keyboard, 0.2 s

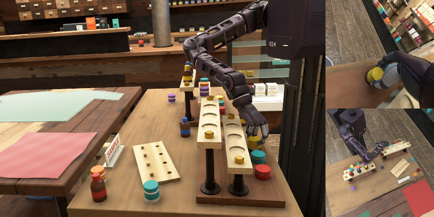R 277 416 792, -1 100 0, 50 0 -87, 34, tips 13 13 105, 20 59 105, 5 61 106, -8 36 47, -18 35 43. Base. Camera 477, -2 34 94, 100 7 0

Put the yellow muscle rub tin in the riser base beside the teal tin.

> d1 f2 k1 x15
